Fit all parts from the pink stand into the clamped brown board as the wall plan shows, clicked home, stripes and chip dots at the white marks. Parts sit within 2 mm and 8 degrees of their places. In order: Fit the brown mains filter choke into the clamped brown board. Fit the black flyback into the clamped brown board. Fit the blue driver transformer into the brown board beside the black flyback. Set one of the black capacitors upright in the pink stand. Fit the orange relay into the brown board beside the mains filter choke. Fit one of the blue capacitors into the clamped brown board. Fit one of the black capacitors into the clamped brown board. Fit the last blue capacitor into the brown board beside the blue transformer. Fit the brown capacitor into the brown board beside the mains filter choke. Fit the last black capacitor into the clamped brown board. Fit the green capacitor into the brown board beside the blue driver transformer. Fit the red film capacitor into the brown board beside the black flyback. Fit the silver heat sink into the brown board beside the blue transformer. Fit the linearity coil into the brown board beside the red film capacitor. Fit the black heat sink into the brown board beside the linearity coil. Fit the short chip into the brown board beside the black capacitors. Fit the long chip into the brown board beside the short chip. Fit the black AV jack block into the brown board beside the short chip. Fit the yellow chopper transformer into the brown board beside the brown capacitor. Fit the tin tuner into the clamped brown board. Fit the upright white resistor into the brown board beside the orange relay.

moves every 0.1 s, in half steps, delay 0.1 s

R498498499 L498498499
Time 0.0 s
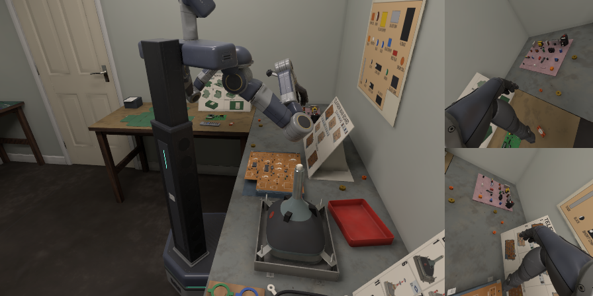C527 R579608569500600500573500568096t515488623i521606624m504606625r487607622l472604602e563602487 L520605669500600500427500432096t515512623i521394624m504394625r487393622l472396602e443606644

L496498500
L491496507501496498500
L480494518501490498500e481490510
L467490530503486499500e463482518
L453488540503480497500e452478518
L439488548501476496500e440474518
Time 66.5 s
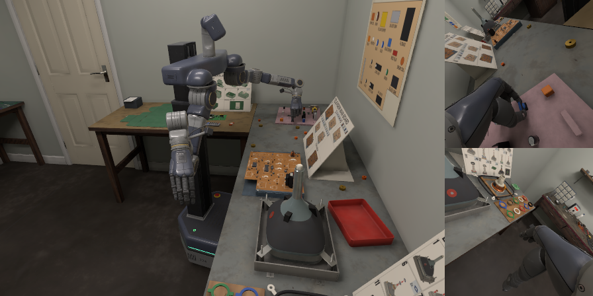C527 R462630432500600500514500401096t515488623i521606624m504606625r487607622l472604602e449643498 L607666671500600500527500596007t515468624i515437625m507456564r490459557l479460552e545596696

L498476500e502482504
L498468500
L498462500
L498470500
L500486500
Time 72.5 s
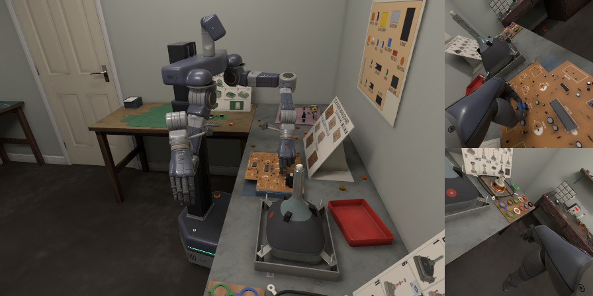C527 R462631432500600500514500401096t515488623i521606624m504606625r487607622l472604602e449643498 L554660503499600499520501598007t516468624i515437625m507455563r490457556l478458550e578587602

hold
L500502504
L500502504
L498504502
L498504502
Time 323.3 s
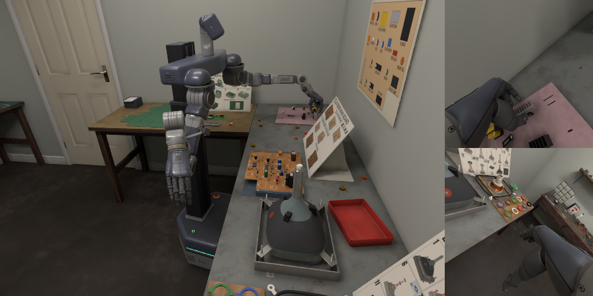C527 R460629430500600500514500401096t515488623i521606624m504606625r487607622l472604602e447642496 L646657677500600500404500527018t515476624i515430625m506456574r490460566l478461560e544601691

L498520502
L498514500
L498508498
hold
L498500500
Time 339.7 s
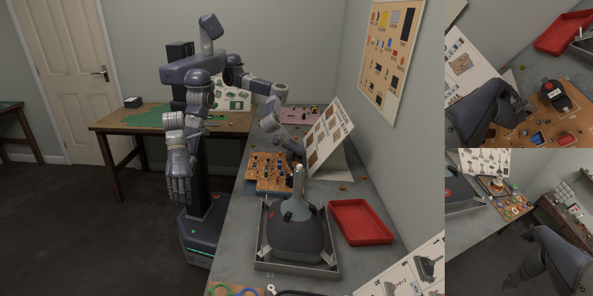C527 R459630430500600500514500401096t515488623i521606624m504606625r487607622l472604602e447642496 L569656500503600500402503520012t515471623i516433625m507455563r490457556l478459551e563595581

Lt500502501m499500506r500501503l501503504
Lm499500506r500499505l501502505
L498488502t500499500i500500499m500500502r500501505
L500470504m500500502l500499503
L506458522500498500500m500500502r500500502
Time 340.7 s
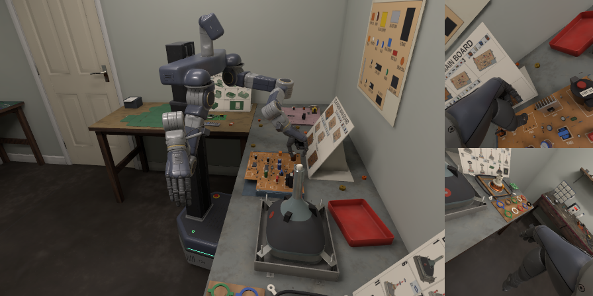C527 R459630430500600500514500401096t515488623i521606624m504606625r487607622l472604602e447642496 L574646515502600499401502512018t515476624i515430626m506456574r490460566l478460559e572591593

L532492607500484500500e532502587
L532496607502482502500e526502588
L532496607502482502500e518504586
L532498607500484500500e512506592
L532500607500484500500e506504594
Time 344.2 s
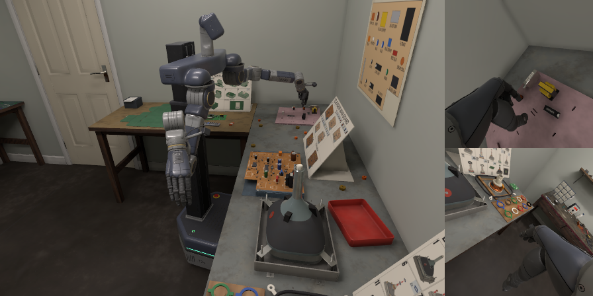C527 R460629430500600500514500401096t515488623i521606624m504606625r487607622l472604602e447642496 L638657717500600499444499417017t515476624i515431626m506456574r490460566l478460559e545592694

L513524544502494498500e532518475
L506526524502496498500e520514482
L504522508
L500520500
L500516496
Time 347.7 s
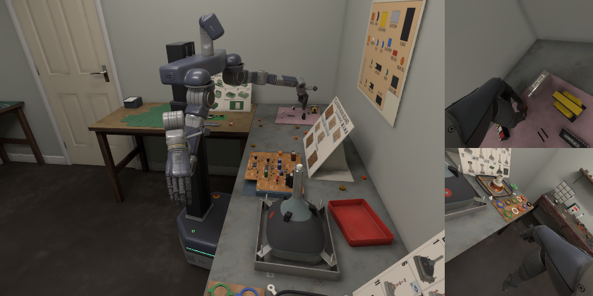C527 R460629430500600500514500401096t515488623i521606624m504606625r487607622l472604602e447642496 L641666728500600500449500414005t515469624i516441625m506456565r490459557l479459552e553597687

L498490500m500499498r499499499l500499499
L498482500
L498474500
L498468498r500498499
L498464498
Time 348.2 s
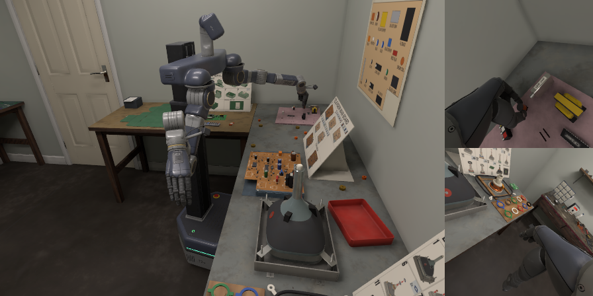C527 R460629430500600500514500401096t515488623i521606624m504606625r487607622l472604602e447642496 L641663728500600500449500414006t515469624i516441625m506455563r490458556l478458551e552596688

L498470500
L498484502
hold
L498498498
L498498498
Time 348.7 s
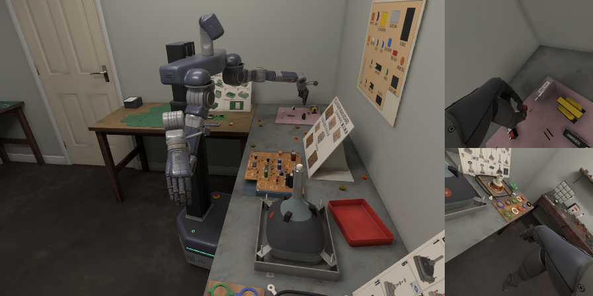C527 R459629430500600500514500401096t515488623i521606624m504606625r487607622l472604602e447642496 L641658728500600500449500414006t515469624i516441625m506455563r490457555l478458551e551594689

hold
hold
L490490480500504500500
L481482456500508500500e468484525
L471480433500510500500e455484529
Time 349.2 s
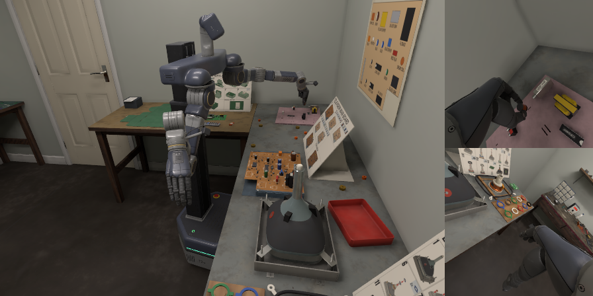C527 R460629430500600500514500401096t515488623i521606624m504606625r487607622l472604602e447642496 L640657725500600500447500415006t515469624i516441625m506455563r490457555l478458551e549593690

L464482415500514500500e453486529
L460486403500516500500e456488525
L458488399498518502500e464490519
L460486399498518502500e472492514
L460488399498518500500e478496510
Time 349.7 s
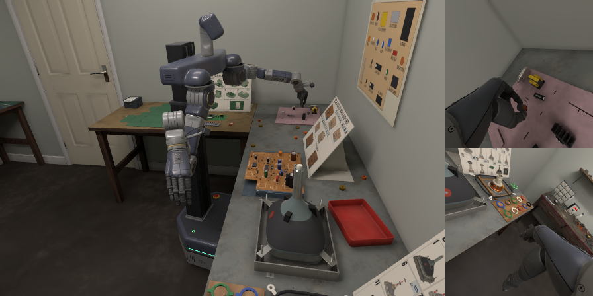C527 R459629430500600500514500401096t515488623i521606624m504606625r487607622l472604602e447642496 L630653700500600500436500424006t515469624i516441625m506455563r490457555l478458551e537589698

L458490399500518500500e486496506
L458490399500518502500e492496504
L460490397498518502500e502494500
L460492399498516502500e510498496
L458492399500516500500e514500494
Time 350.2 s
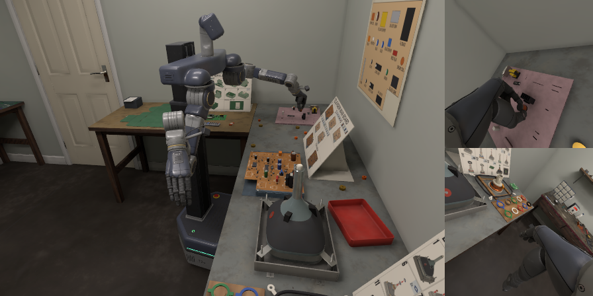C527 R459629430500600500514500401096t515488623i521606624m504606625r487607622l472604602e447642496 L619650672500600500424500435006t515469624i516441625m506455563r490457555l478458551e534588699

L458494399500518500500e522500490
L460494399498518502500e530500487
L460492399498518502500
L458492399500518500500
L458494399500518500500e551508471
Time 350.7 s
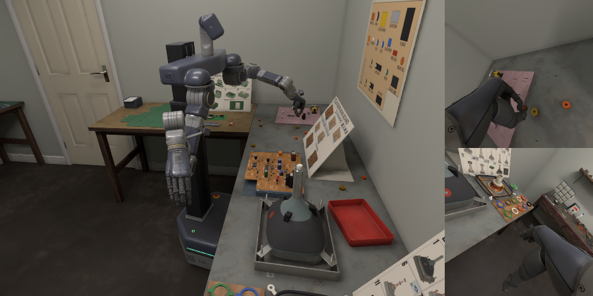C527 R460629430500600500514500401096t515488623i521606624m504606625r487607622l472604602e447642496 L608648644500600500414500449006t515469624i516441625m506455563r490457555l478458551e540588696

L460496399498518502500e557504465
L460496401500518502500e563508455
L458494401500516502500e567512445
L460494399500516500500e569514437
L460496399500518500500e567514429
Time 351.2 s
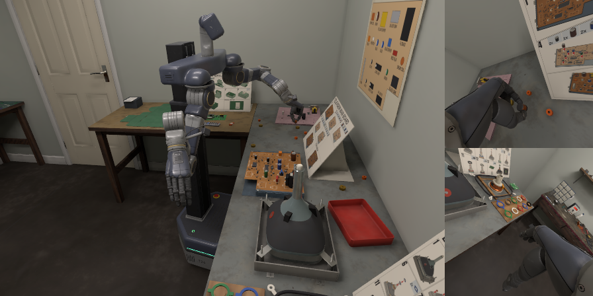C527 R459629430500600500514500401096t515488623i521606624m504606625r487607622l472604602e447642496 L597647616499600501407500464006t515469624i516441625m506455563r490457555l478458551e557591685

L458496399498518500500e563512419
L458496401498518502500e558512411
L460498401500518502500e554510405
L460498401500518500500e546510397
L458498401500518500500e538506395
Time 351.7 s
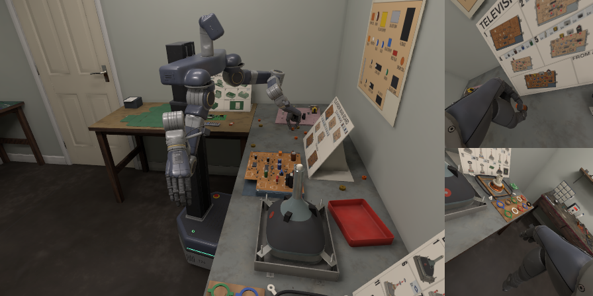C527 R459629430500600500514500401096t515488623i521606624m504606625r487607622l472604602e447643496 L586646588499600501402499480006t515469624i516441625m506455563r490457555l478458551e574594662

L458498401498516500500e534480393
L460498401498516500500e524478390
L460496401498518500500e512490394
L460498401498518502500e502498398
L460498401500518502500
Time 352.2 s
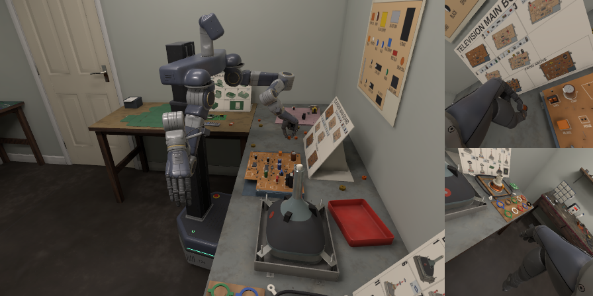C527 R459630430500600500514500401096t515488623i521606624m504606625r487607622l472604602e447642496 L575646559499600500400499497006t515469624i516441625m506455563r490457555l478458551e582592632

L460500401500518500500
L458500401498518500500e480500406
L460500403498518500500e476494412
L460502403498518500500e469498415
L460502403498518500500e463498417
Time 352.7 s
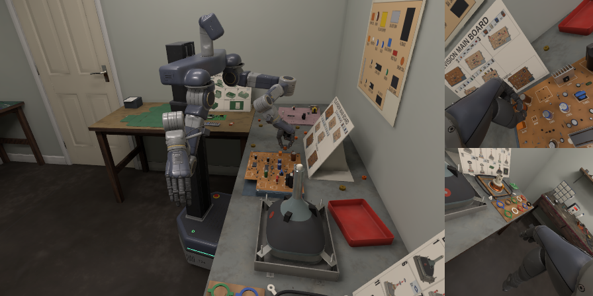C527 R459630430500600500514500401096t515488623i521606624m504606625r487607622l472604602e447642496 L564646531499600501401499514006t515469624i516441625m506455563r490457555l478458551e577592605

L460504401498518500500e459496421
L460504401498518500500e453498423
L460506403496516500500e447508427
L460508403496516500500
L462512403498518500500
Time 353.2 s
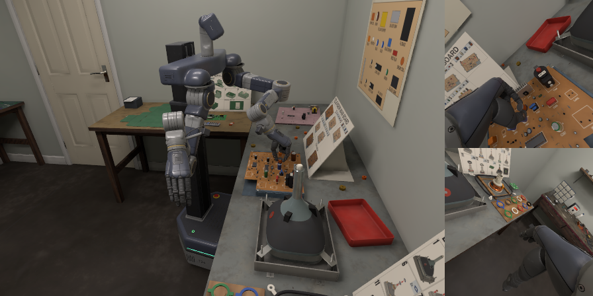C527 R459630430500600500514500401096t515488623i521606624m504606625r487607622l472604602e447642496 L552648503498600501404498530006t515469624i516441625m506455563r490457555l478458551e565592583

L464514407498518500500
L467516423498514500500
L475518440498510500500
L485522460498508500500
L492524478e472504484
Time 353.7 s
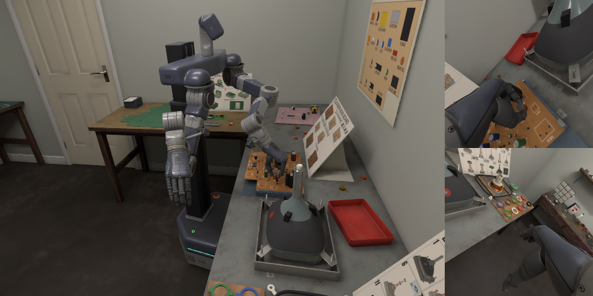C527 R459630430500600500514500401096t515488623i521606624m504606625r487607622l472604602e447642496 L543653481498600501409498542006t515469624i516441625m506455563r490457555l478458551e548594567

L498524492496502498500
L500518498
L500514502
L500510502500500500500
hold
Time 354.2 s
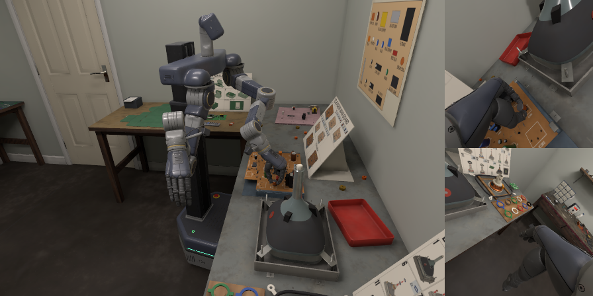C527 R459630430500600500514500401096t515488623i521606624m504606625r487607622l472604602e447642496 L543659479499600500410499544006t515469624i516441625m506455563r490457555l478458551e544596565

hold
L498498504
hold
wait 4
L500498506
hold
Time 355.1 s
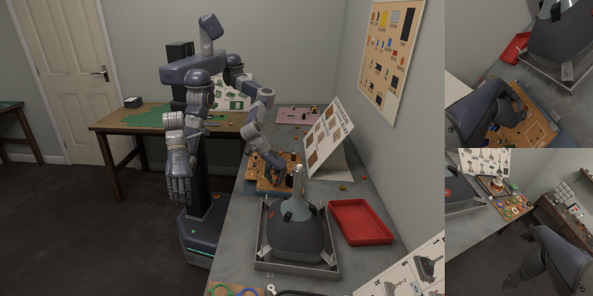C527 R459630430500600500514500401096t515488623i521606624m504606625r487607622l472604602e447642496 L543659479499600500410499544006t515469624i516441625m506455563r490457555l478458551e544596565

hold
hold
L498502502500498500500
L498504502500498498500
hold
L498500502
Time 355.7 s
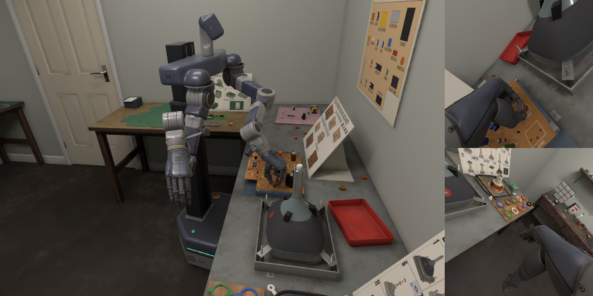C527 R459630430500600500514500401096t515488623i521606624m504606625r487607622l472604602e447642496 L543660479499600501410499543006t515469624i516441625m506455563r490457555l478458551e543596565

L498502502
L498504504
L498504504
L500502502
L500500502
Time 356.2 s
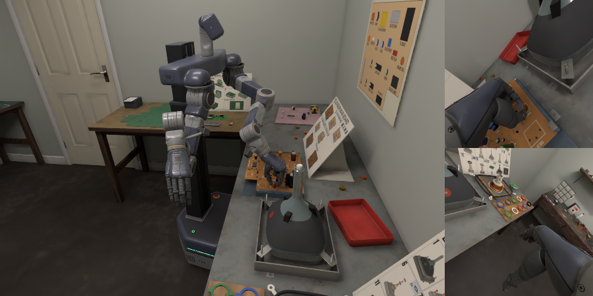C527 R459630430500600500514500401096t515488623i521606624m504606625r487607622l472604602e447642496 L543661479500600501410499543006t515469624i516441625m506455563r490457555l478458551e543597565

hold
hold
L498502502t502484495i502515495r500500501
L498506502t504473489i505525488m500501501r500501501l501500501
L498510502t505466484i507532483
